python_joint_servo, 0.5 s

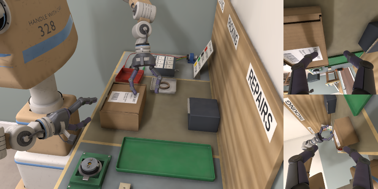R joints 33 61 -123 125 47 9 -141, 227 -126 947, 53 83 -18, -32 0 -95, 70, tips 0 -44 146, 0 43 146. L joints 75 33 -95 105 -51 -13 -28, 383 90 905, 14 -45 -88, 99 0 16, 70, tips 0 43 146, 0 -43 147. Torso joints 568. Base. Camera 487 -779 1463, -11 83 -55, 99 14 1
right.servo_j([0.576, 1.073, -2.154, 2.189, 0.826, 0.159, -2.453])
right.gripper.move(0.070)
right.move_thumb(0.000, -0.044, 0.146)
right.move_index(0.000, 0.043, 0.146)
left.servo_j([1.313, 0.575, -1.654, 1.835, -0.895, -0.234, -0.495])
left.gripper.move(0.070)
left.move_thumb(0.000, 0.043, 0.146)
left.move_index(0.000, -0.043, 0.147)
torso.move(0.568)
base.move(0.000, 0.000, 0.000)

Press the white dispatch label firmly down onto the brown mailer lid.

right.servo_j([0.574, 1.074, -2.155, 2.191, 0.828, 0.160, -2.457])
left.servo_j([1.443, 0.766, -1.579, 2.058, -1.021, -0.142, -0.396])
left.move_thumb(0.000, 0.044, 0.146)
